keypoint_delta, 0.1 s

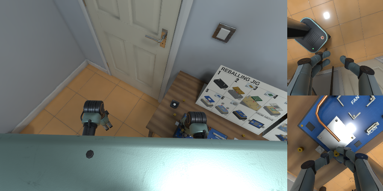R 237 825 167, 0 100 0, 29 0 -96, 4, tips 0 -11 145, 12 11 146, -12 10 146. L -224 790 200, -3 100 -3, -62 1 78, 24, tips 0 21 145, 12 -20 147, -12 -20 146. Base. Camera 872, 0 90 44, 100 0 0

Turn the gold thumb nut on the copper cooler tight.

R501500500501499504498499494t500498500i500501500m500502500 L500500500497500503503500496t500500500i500500500m500500500 B500500500
